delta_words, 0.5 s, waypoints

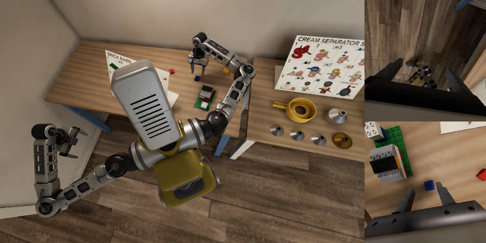R 17 816 680, -7 98 -16, -93 0 38, 56. L -599 756 215, 0 100 0, 20 0 98, 110. Base. Camera 907, -9 92 39, 100 10 0

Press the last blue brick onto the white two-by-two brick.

R left 2 down 27 away 18 tipaway 0 L right 0 tipaway 0 B500500500
